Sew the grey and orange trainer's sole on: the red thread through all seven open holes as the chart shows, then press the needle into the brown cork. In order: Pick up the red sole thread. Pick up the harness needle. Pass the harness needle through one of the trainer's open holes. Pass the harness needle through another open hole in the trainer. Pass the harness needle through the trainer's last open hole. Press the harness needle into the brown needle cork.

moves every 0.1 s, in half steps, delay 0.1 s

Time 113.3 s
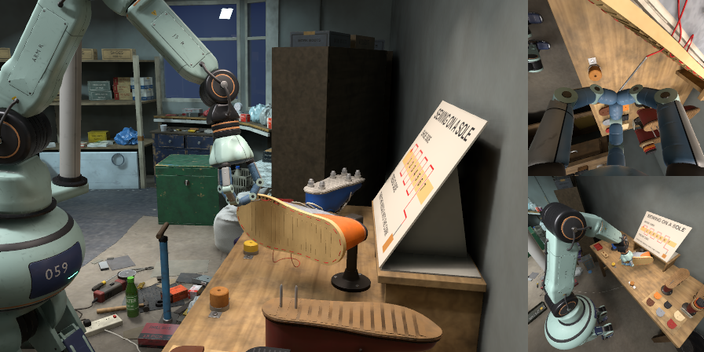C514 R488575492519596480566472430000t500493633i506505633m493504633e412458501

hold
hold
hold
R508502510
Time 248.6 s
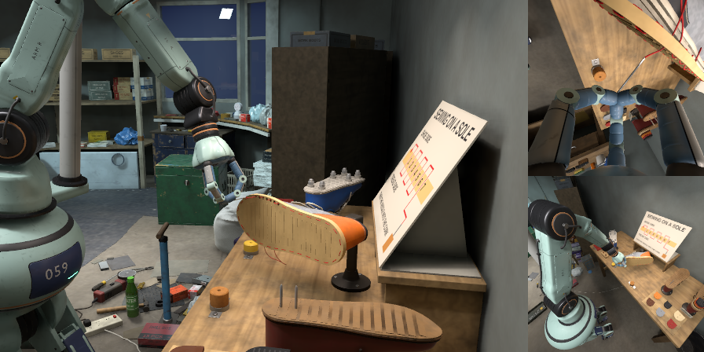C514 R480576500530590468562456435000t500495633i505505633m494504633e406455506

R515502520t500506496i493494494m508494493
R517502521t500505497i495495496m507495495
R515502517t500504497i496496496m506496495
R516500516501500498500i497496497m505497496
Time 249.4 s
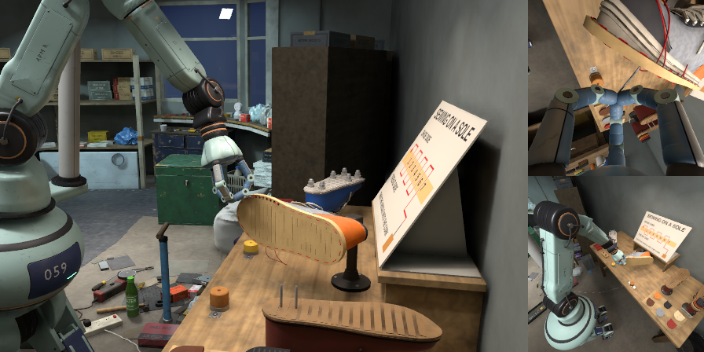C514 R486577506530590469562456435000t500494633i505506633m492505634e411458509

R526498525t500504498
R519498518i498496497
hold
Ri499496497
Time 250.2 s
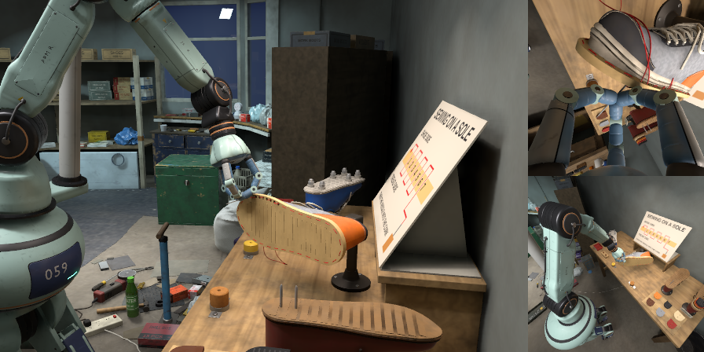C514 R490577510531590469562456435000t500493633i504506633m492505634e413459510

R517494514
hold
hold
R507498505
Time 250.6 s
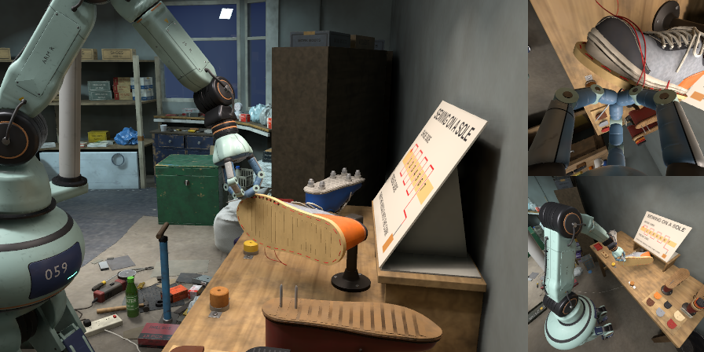C514 R491576511531590469562456435000t500493634i505506634m492505634e414459511

hold
hold
hold
hold
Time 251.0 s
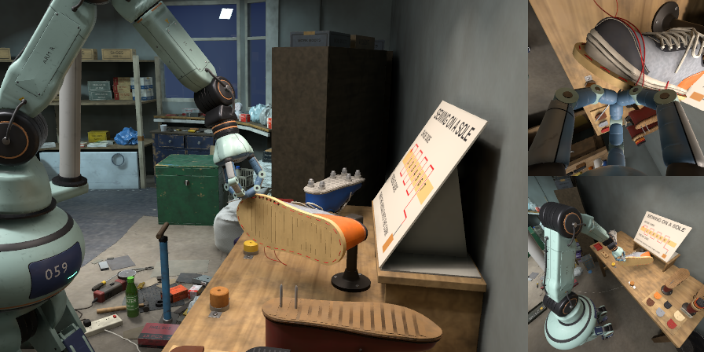C514 R491576511531590469562456435000t500493634i505506634m492505634e414459511

R494498491503500502500t500505496i496495495m507495495
R486498478508500506500
R481498467511500512500t500505497
R481498465515498517500
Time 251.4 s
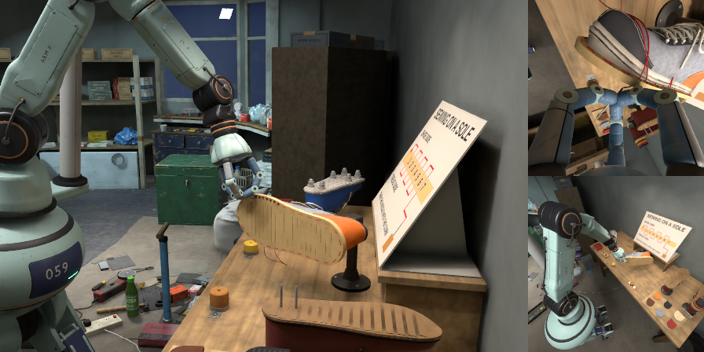C514 R489576507527593474564462433000t500493633i505506633m492505634e412458508

R483498464517498521500i496495496
R486496464518498523500
R488496465517496524500
R488498465517494524500
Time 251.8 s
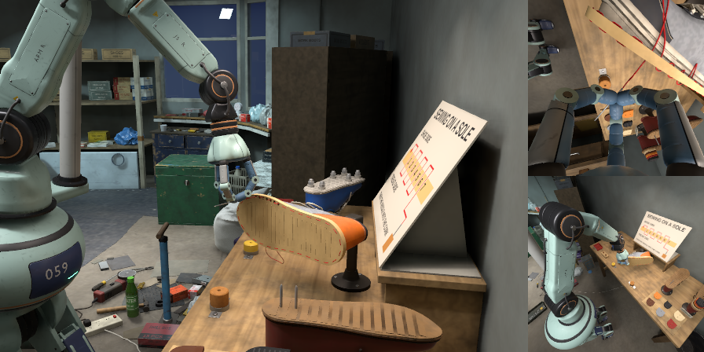C514 R485576500514598485569480431000t500493633i505506633m492505634e411458504

R485498465514494522500
R484496467512494518500
R481496467508496513500
R481498467503496509500
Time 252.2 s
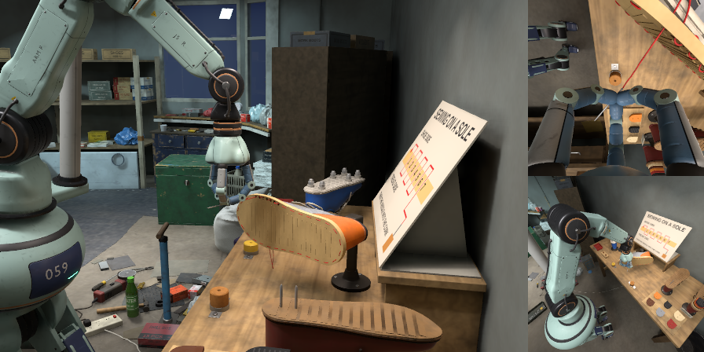C514 R481575492499600496574499433000t500494633i505506633m492505634e414460498

R480496469498496506500
R480496469498496503500
R478494468497496501500
R478494468497496501500
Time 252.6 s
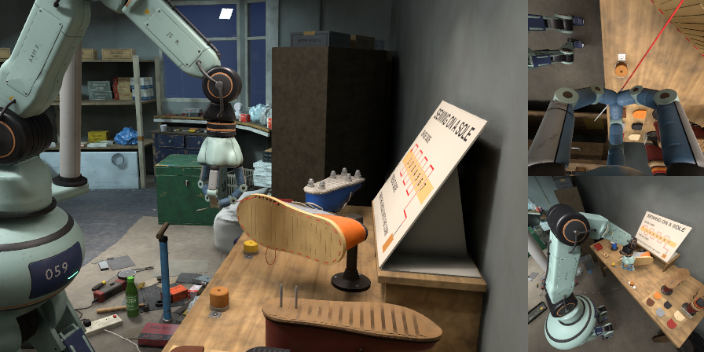C514 R476574486496600495576500435000t500494633i505506633m492505634e411458496

R480496469
R482494470498496503500
R480494469
R481494467497498501500
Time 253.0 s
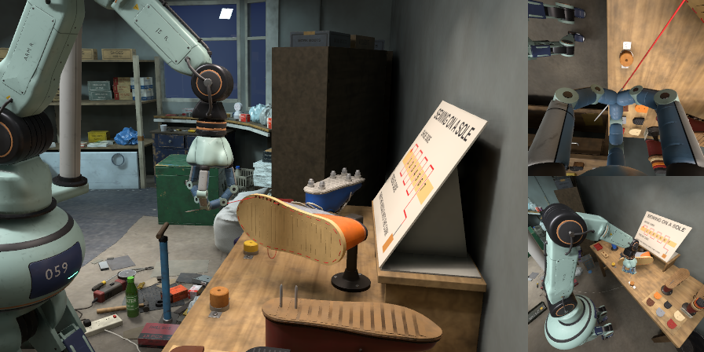C514 R472573479495600494578500437000t500494633i505506633m492505634e408457494

R481494467497496501500
R483494471499496502500
R491496482499498502500
hold
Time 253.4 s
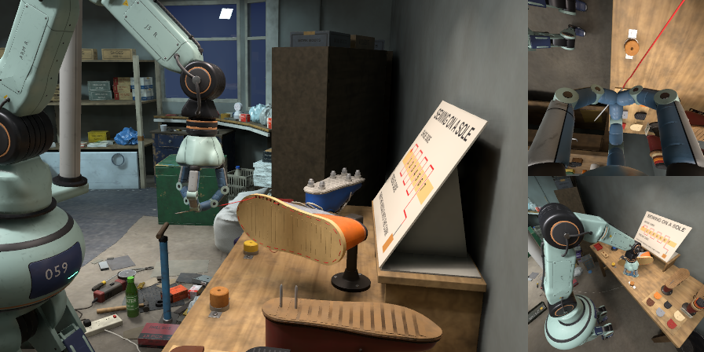C514 R468572473495600493579500439000t500494633i505506633m492505634e406456493

hold
hold
hold
hold
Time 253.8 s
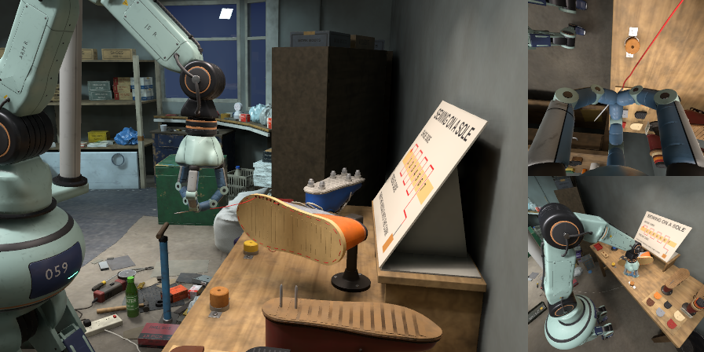C514 R468572473494600492579500439000t500494633i505506633m492505634e406456493

R491496484500498500500
R483494469499496502500
R480492462
R482492463497498501500
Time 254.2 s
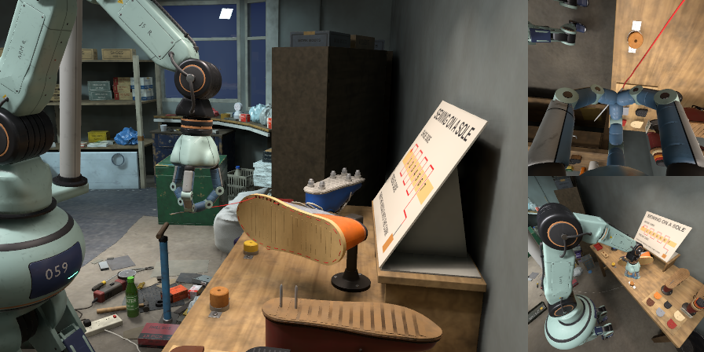C514 R465571467494599492580500441000t500494633i505506633m492505634e404455492

R482490463497496501500
R482490463499496502500
R483490461498496503500
R483490461496496502500
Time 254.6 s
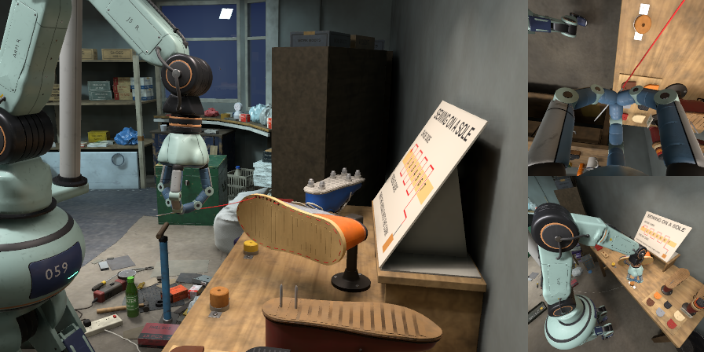C514 R462569460493599491582500442000t500494633i505506633m492505634e402454491

R485490463497496501500
R483490461
R484490460499498502500
R486490461496496502500
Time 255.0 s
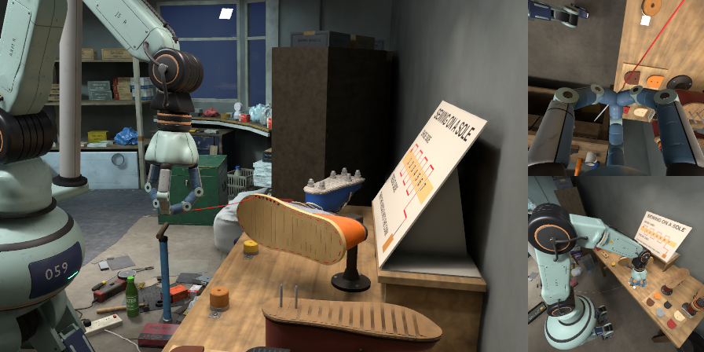C514 R457566450493599489583500445000t500494633i505506633m492505634e400454489

R487490462
R486488461499498502500
R486490461499496502500
R486490461
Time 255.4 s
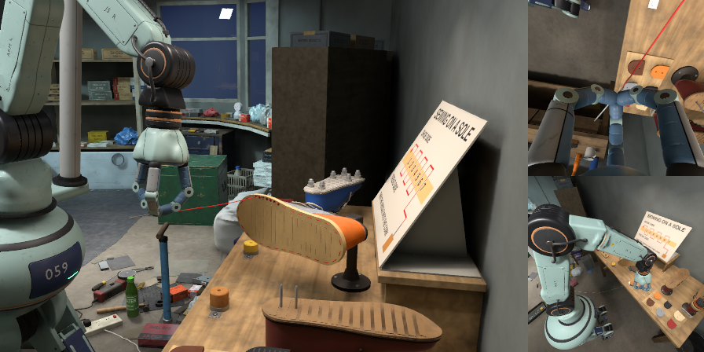C514 R454564442492599488585500447000t500494633i505506633m492505634e399454487

R486488461497498501500
R486488461497496501500
R486488461
R487488462499498502500
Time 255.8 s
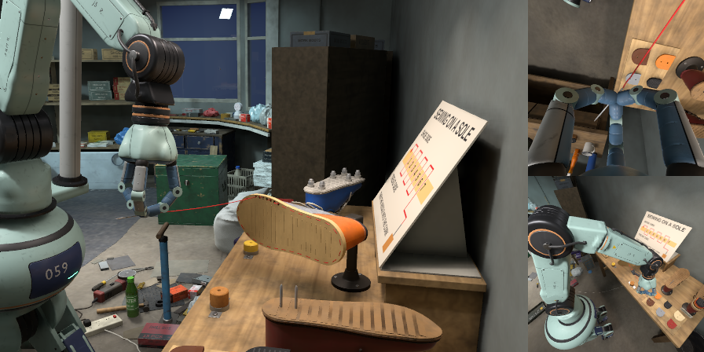C514 R451561433492599486586500449000t500494633i505506633m492505634e397454485

R488488460497498501500
R488490460497498501500
R487488462499498502500
R486488461499498502500
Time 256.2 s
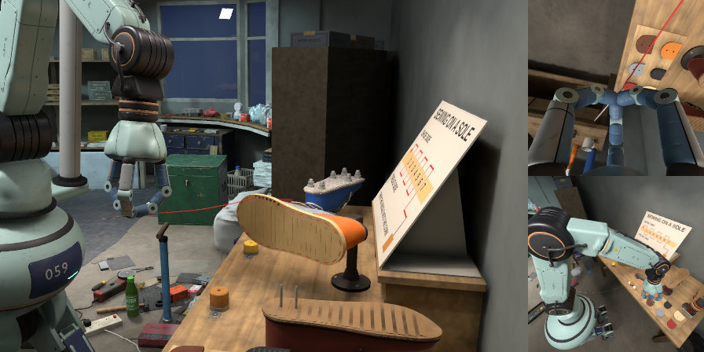C514 R448559424492599485587500450000t500494633i505506633m492505634e397454483

R488490460497496501500
R488488460
R488488460499498502500
R488488460499498502500
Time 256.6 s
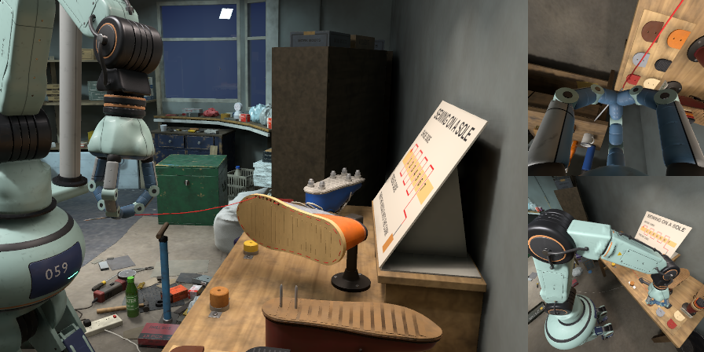C514 R446556417492598484588500452000t500494633i505506633m492505634e397455481

R488488460497498501500
R488488460
R486488461
R486488461499498502500
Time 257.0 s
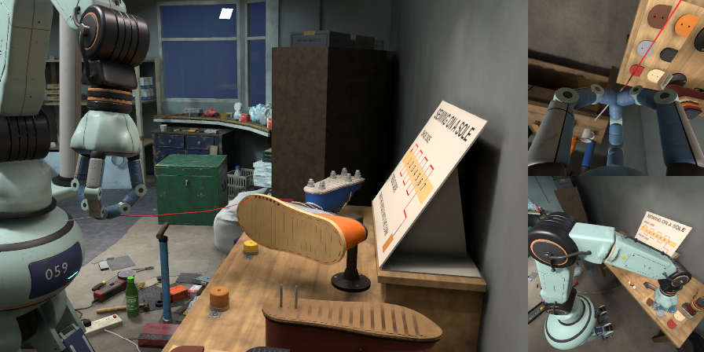C514 R443553407491598483588500453000t500494633i505506633m492505634e397456477

R487488459
R488490460497498501500
R488490460
R487488462
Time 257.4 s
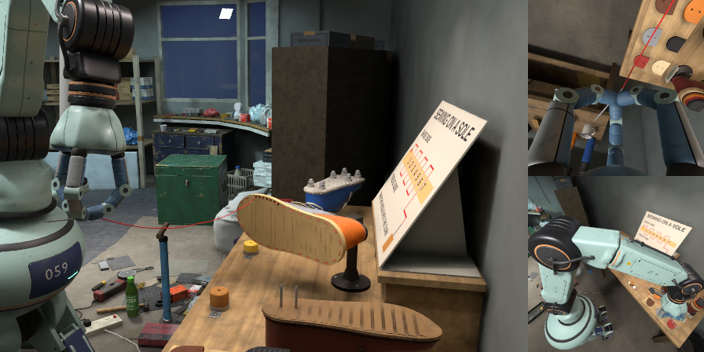C514 R440551398491598482589500454000t500494633i505506633m492505634e397457473

R486488461500498500500
R488490465
R493494478
hold
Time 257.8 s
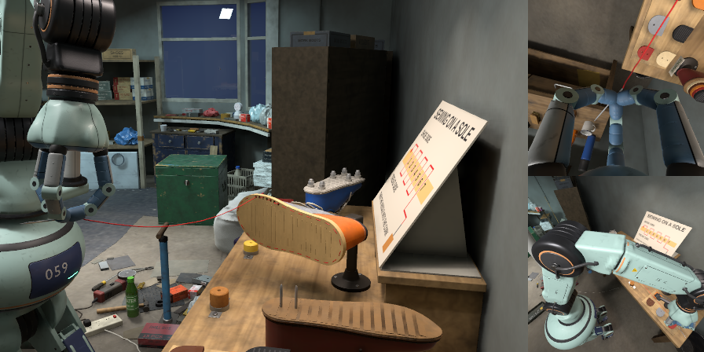C514 R437549391491598482589500455000t500494633i505506633m492505634e397459470

hold
R500500500
hold
hold
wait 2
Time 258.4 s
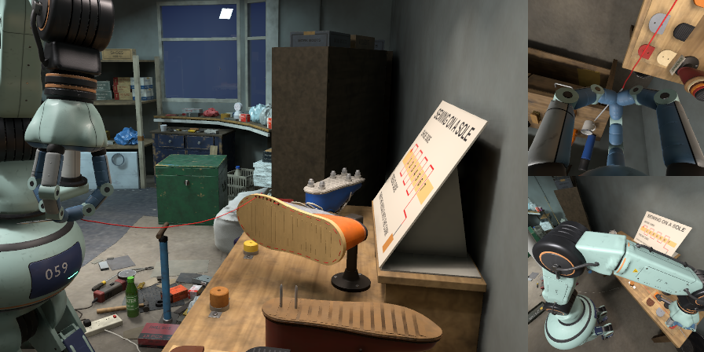C514 R437549391491598482589500455000t500494633i505506633m492505634e397459470

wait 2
R496498492
R494496484
R494496481
R493496483
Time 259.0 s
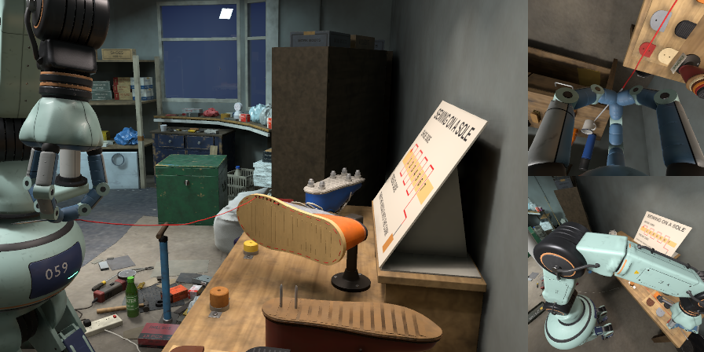C514 R436548388491598482589500455000t500494633i505506633m492505634e397460468

R493494483
R493494483
R493496483
R493496483
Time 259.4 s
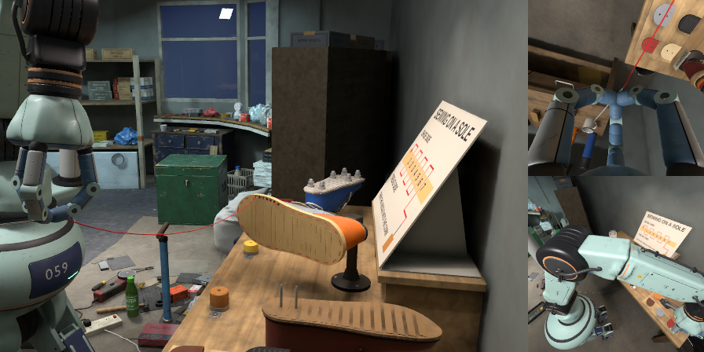C514 R434547384491598482589500455000t500494633i505506633m492505634e397460466

R495498489499498502500
hold
hold
hold
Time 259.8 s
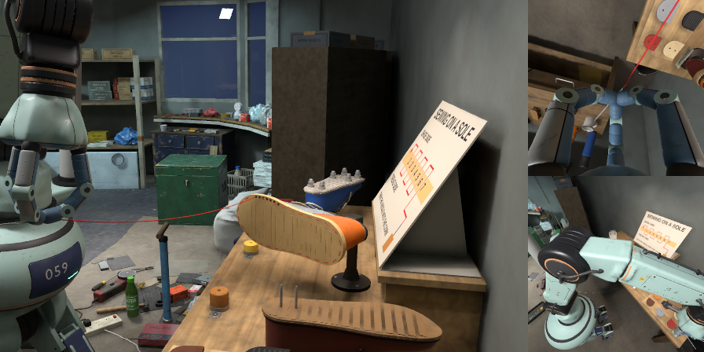C514 R434546383491598482590500456000t500494633i505506633m492505634e397461466

R499498494
R497498491
hold
R498500496
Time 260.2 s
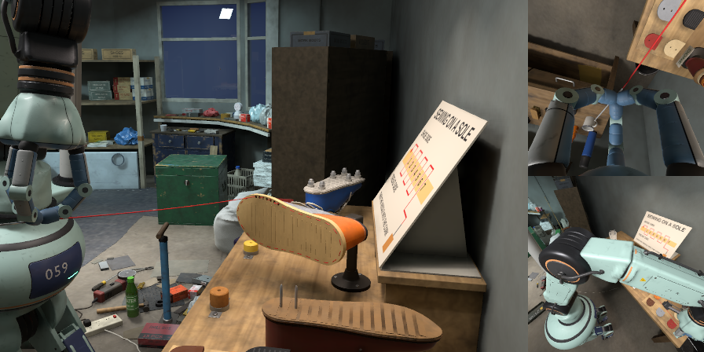C514 R433546382491598482590500456000t500494633i505506633m492505634e397461465

hold
hold
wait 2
R507506517508500496500
R518512537516498491500
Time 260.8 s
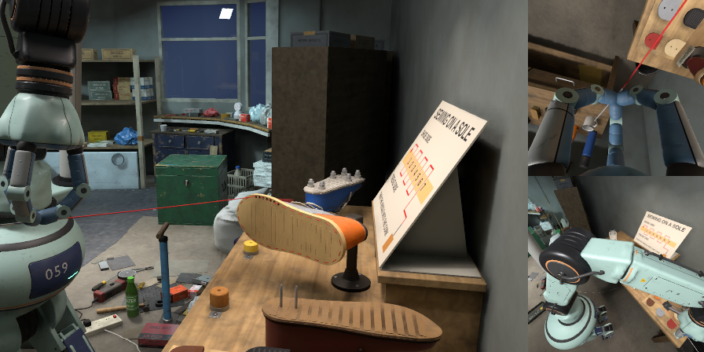C514 R434546382491598482590500456000t500494633i505506633m492505634e397461465

R527520555525496488500
R534528570533494484500
R540534583541492480500
R544536591545492477500
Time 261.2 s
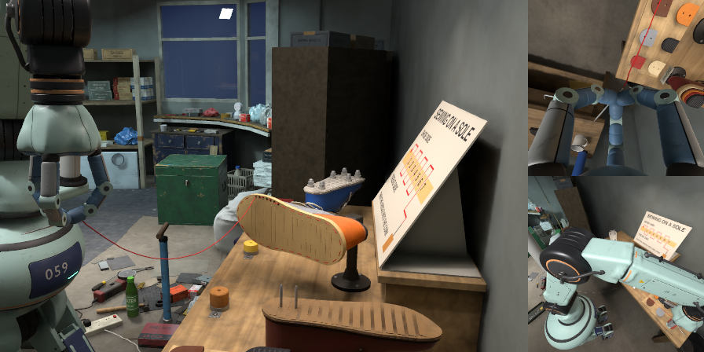C514 R440552396501600502591500459000t500494633i505506633m492505634e398462464

R546538595549494475500
R546540595553494473500
R547540593553494473500
R546542595554496472500
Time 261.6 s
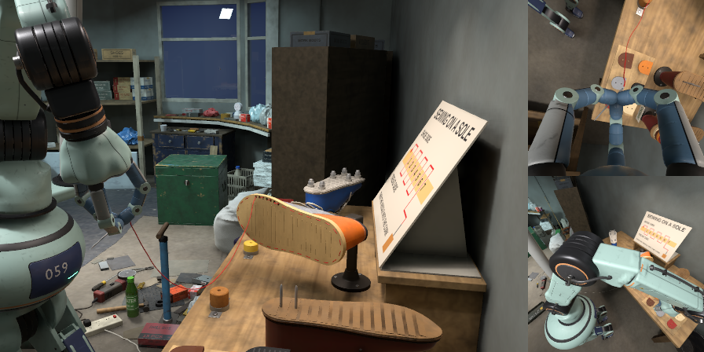C514 R451560417518591537593497463000t500494633i505506633m492505634e401466460

R546542595554500472500
R544540594554502472500
R546542595555504473500
R546544595555506473500
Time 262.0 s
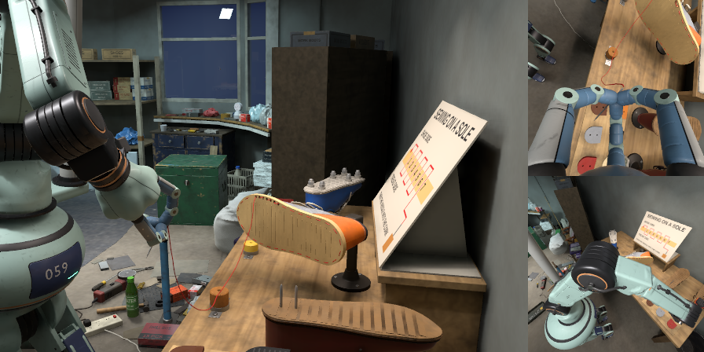C514 R461568439534565569592493462000t500494633i505506633m492505634e407475452

R545544597554510474500
R543544596551512475500
R545550597549516478500
R543556593547518481500
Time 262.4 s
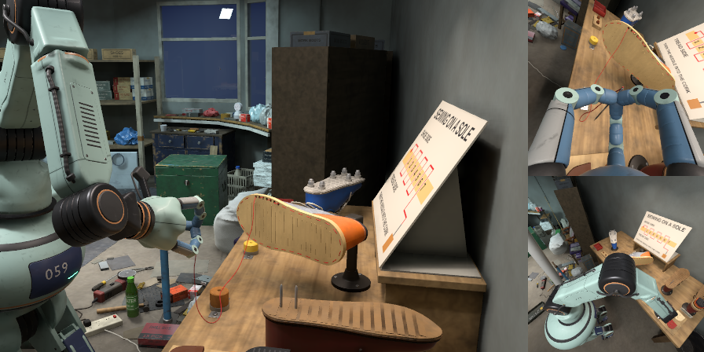C514 R472576460548527584588492453000t500494633i505506633m492505634e418490446

R533566576538518487500
R525574556529516493500
R513566534517510497500
R504552515
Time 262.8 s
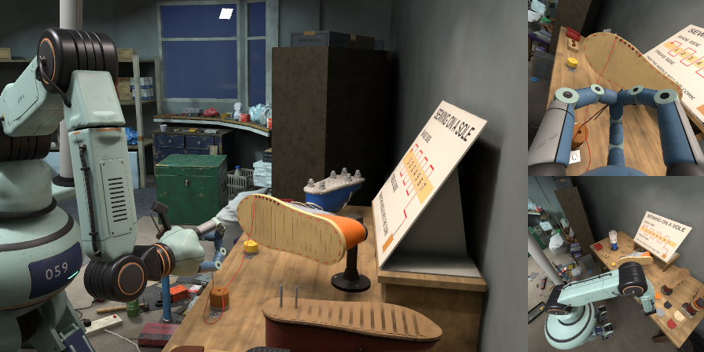C514 R479590475558501581581499442000t500494633i505506633m492504634e429508444

R501528506
R499510502
R499502502500502500500
hold
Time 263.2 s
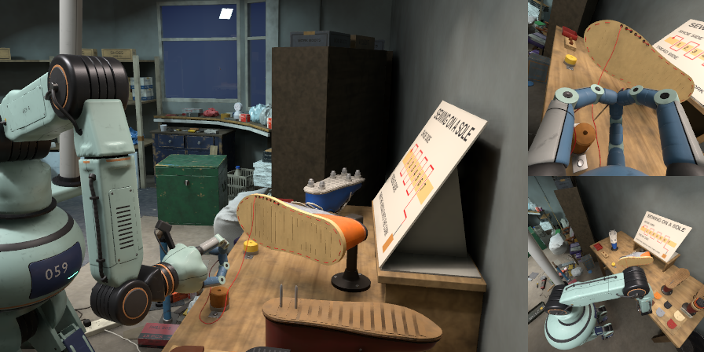C514 R479595476559500581581499441000t500494633i505506633m492505634e430512443

R500500500
hold
hold
hold
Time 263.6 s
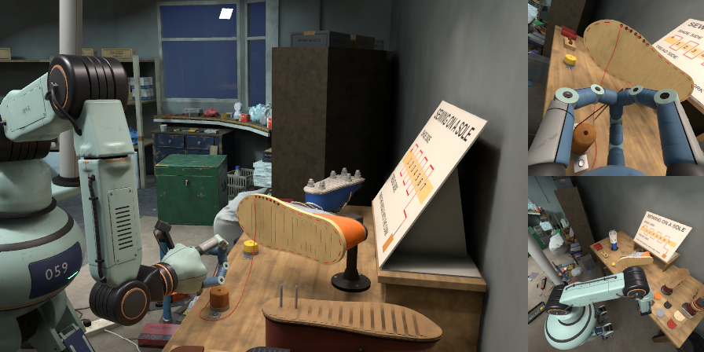C514 R479595476559500580580499441000t500494633i505506633m492505634e430512443

hold
hold
hold
hold
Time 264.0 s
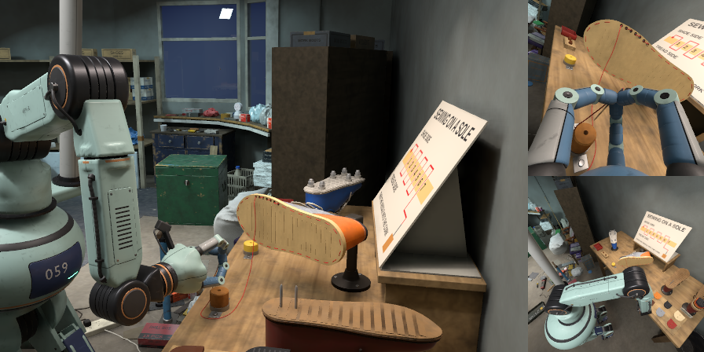C514 R479595476559500580580499441000t500494633i505506633m492505634e430512443

hold
hold
hold
hold
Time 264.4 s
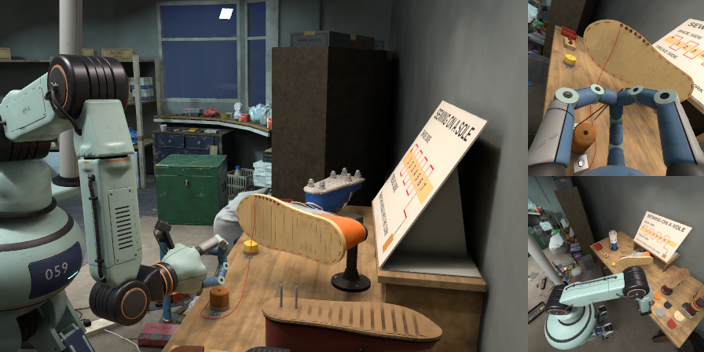C514 R479595476559500580580499441000t500494633i505506633m492505634e430512443

hold
hold
hold
hold
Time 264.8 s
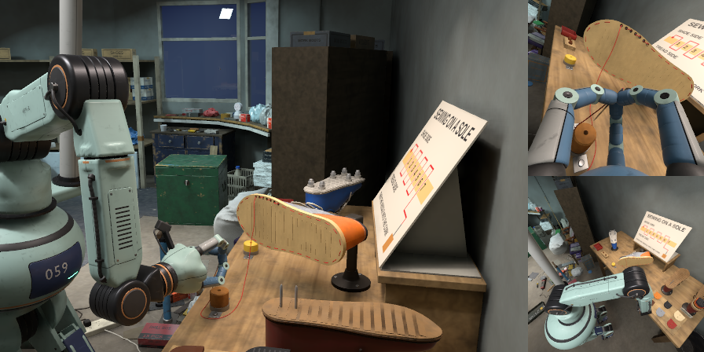C514 R479595476559500580580499441000t500494633i505506633m492505634e430512443

hold
hold
hold
hold
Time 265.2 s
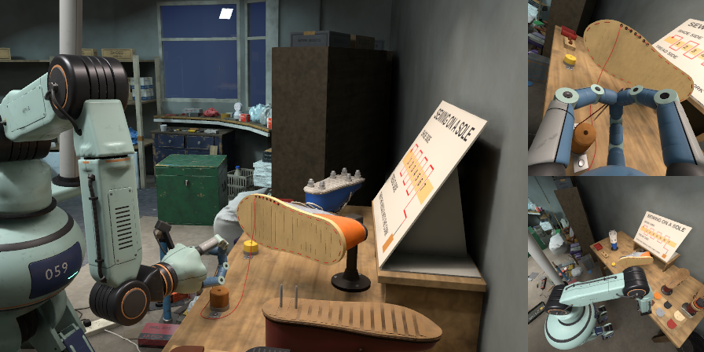C514 R479595476559500580580499441000t500494633i505506633m492505634e430512443

R494510498495500497500
R490522498491500496500
R488524499491500496500
R493520500493498495500
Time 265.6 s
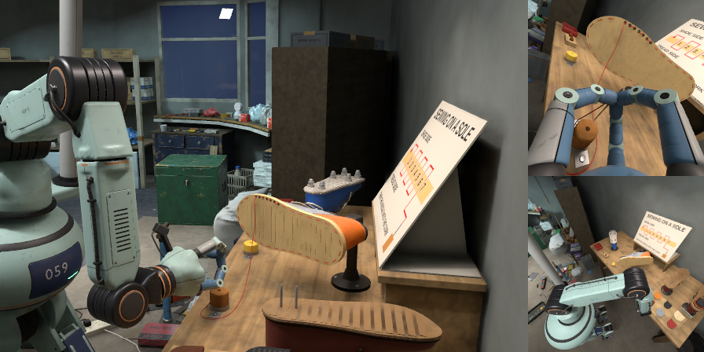C514 R478598475560502580580495441000t500494633i505506633m492505634e429513442

R497516501
R502512501
R503510502
R505508503
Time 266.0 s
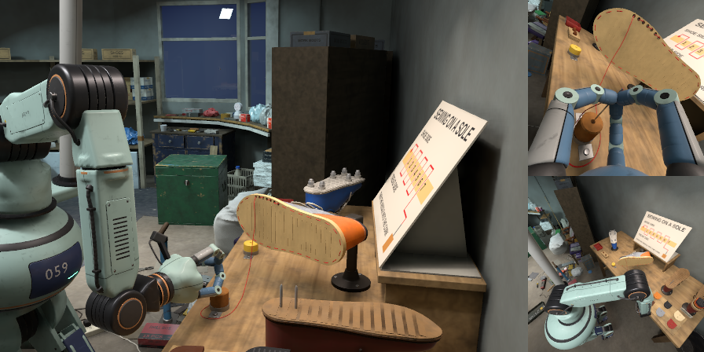C514 R478601476559503581581492441000t500494633i505506633m492505634e430516442

R505506503
R503508502
R500512500
R498514499
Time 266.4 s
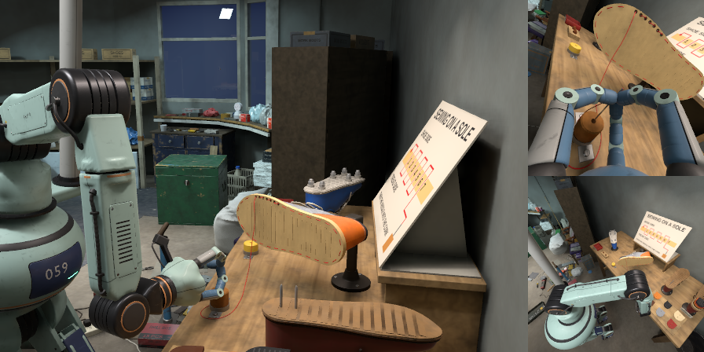C514 R479603476559503581581492441000t500494633i505506633m492504634e431518442

R498516499
R498518499
R500516500
R500512500
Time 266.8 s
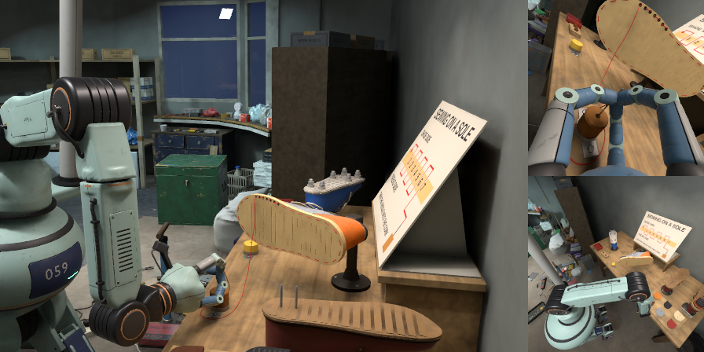C514 R478607476559503581581492441000t500494633i505506633m492504634e431521441

R500508500
R500506500
R500504500499502502500m507496495
hold
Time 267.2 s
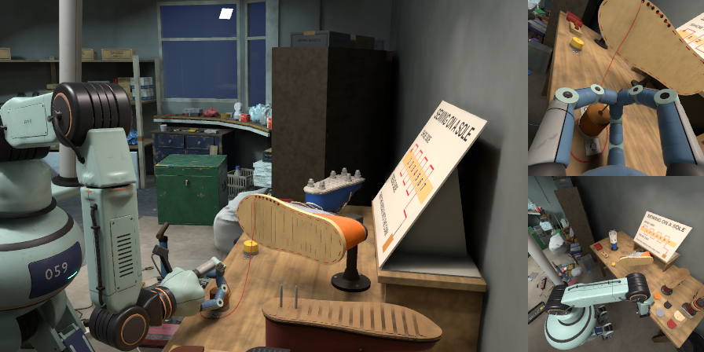C514 R478608476559502581581492441000t500494633i505506634m493504634e431522441

hold
Ri496495496
Rt500497500i503499499m499500499
Rt500482504i517507504m485508504
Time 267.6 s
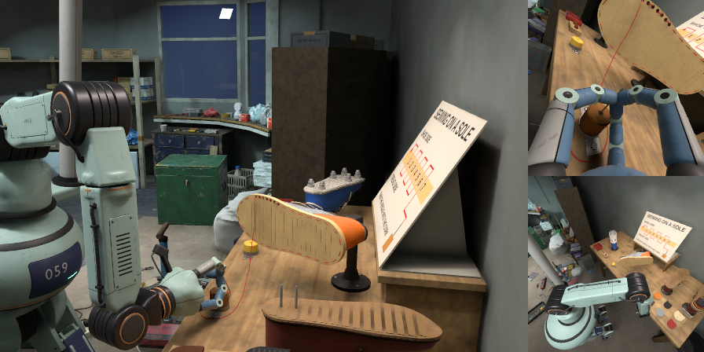C514 R478608476559503580580493441000t500493633i506506633m493504634e431522441

Rt500471507i526513506m475514506
Rt500476504i524513506m477513505
Rt500486501m483510503
Rm488506501
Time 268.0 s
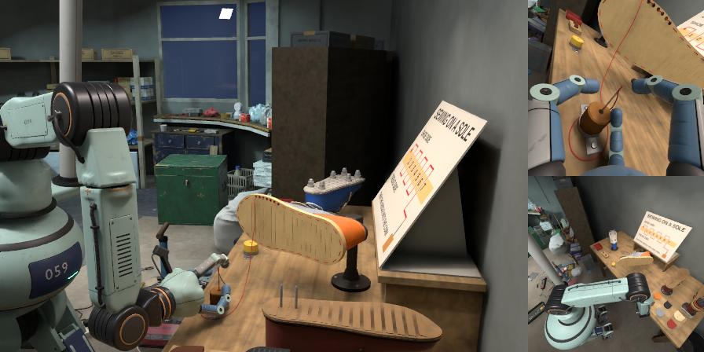C514 R478608476560503580580493441054t500465639i531518639m470518639e431522441

Ri502501500m492504501
hold
Rm499499500
Rt500499501m503498500
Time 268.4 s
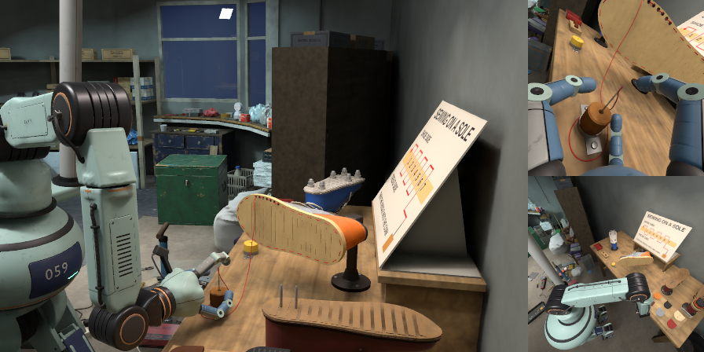C514 R478608476559503580580493441062t500464639i533519640m463522640e431522441

Rt500498501m504497500
Rm504498500
Rm503498499
Rm503498499
R495500494
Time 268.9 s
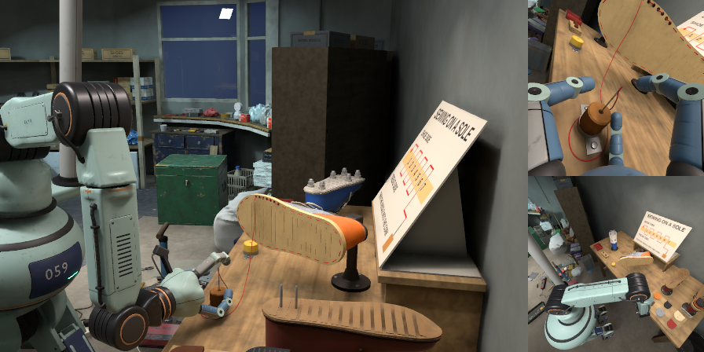C514 R478608476559503580580493441060t500462640i533519640m467520640e431522441

R488500482
R477498467m501498500
R465496456m500499500
R453488453m499500500
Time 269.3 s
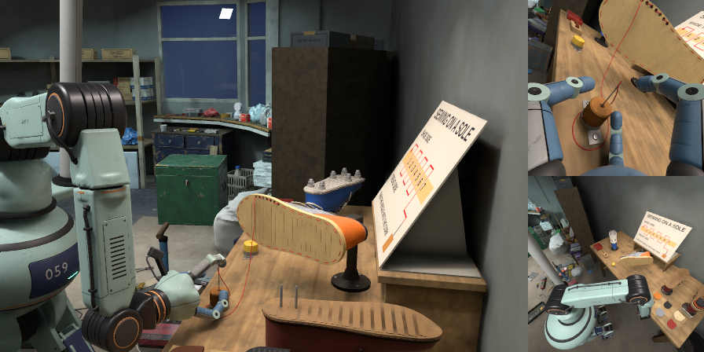C514 R474608471560503580580493441059t500462640i533519640m469518639e427522437

R444478451
R447472461
R455472476501498498500
R476482488
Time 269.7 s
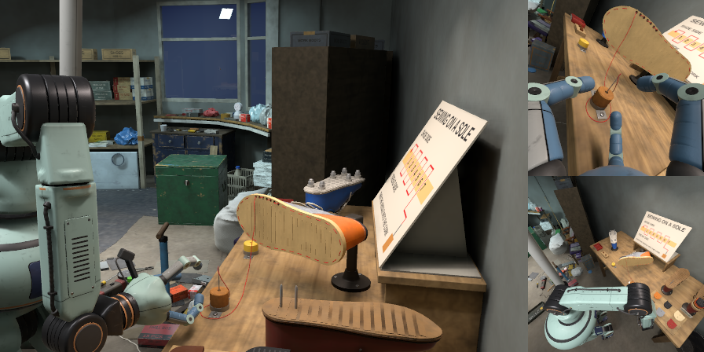C514 R463603462560503580580493441059t500462640i533519640m468518639e418517431

hold
hold
hold
hold
